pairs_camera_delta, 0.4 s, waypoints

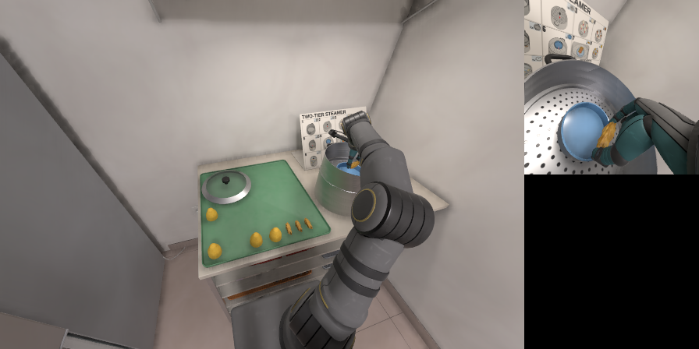R 357 -42 677, 0 76 65, 87 -31 38, 28, tips 13 11 104, 13 67 105, 6 37 56. Base. Camera 618, 0 -76 -65

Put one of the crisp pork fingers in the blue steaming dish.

position x=+17 y=+9 z=+29 rotation rx=-0.1 ry=+8.1 rz=+6.6 grip=-15 thumb thumb_x=+0 thumb_y=+6 thumb_z=+0 index index_x=+0 index_y=-5 index_z=-1 middle middle_x=+0 middle_y=+0 middle_z=+1 | base forward=+0 left=+0 turn_left=+0.0
